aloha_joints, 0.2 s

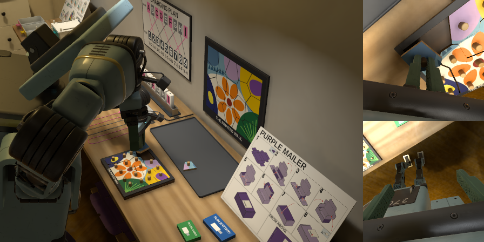R joints 3 136 59 123 147 -91 63, 256 -201 1294, 0 0 -100, 0 -100 0, 110. L joints 70 73 -80 125 68 -77 20, 335 336 864, 0 0 -100, -56 -83 0, 11. Torso joints 482. Base. Camera 188 -1056 1873, 19 82 -54, 97 -22 0
[1.227, 1.265, -1.397, 2.183, 1.178, -1.339, 0.356, 0.10, 0.060, 2.365, 1.023, 2.143, 2.568, -1.592, 1.102, 1.00, 0.482, 0.000, 0.000, 0.000]

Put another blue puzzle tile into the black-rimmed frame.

[1.206, 1.251, -1.407, 2.160, 1.155, -1.319, 0.355, 0.06, 0.060, 2.365, 1.023, 2.143, 2.568, -1.592, 1.102, 1.00, 0.482, 0.000, 0.000, 0.000]
